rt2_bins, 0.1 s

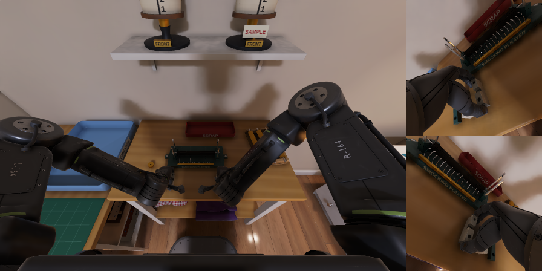R 368 -68 19, 0 0 -100, 100 -10 0, 53, tips 13 5 105, 20 74 105, 5 68 105, -8 34 50, -18 34 46. L 368 142 20, 0 0 -100, -100 -10 0, 54, tips 13 -7 104, 20 -77 105, 5 -71 106, -8 -34 54, -18 -34 48. Base. Head 0 49. Camera 131 1 586, 66 0 -75, 0 -100 0

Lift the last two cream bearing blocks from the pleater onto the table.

0 128 128 128 128 128 128 132 128 127 128 128 130 128 128 128 128 128 128 128 128 128 128 128 128 128 128 128 128 93 128 128 128 128 127 128 128 128 128 128 128 128 128 128 128 128 128 128 128 128
